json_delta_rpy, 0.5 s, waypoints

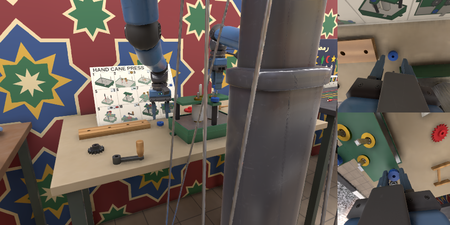R 378 -231 178, 0 -1 -100, 97 -24 0, 31. L 457 15 49, 0 0 -100, -26 -97 0, 48. Base. Camera -396 331 337, 88 -37 -29, -39 -92 -2

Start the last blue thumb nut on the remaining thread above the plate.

{"right": {"position": {"x": 0.1, "y": 0.2, "z": 0.4}, "grip": 0.22}, "left": {"position": {"x": 2.0, "y": 1.4, "z": -33.5}, "rotation": {"roll": 0.1, "pitch": 0.0, "yaw": -0.7}}, "base": {"forward": 0.7, "left": 0.6, "turn_left": 0.0}}
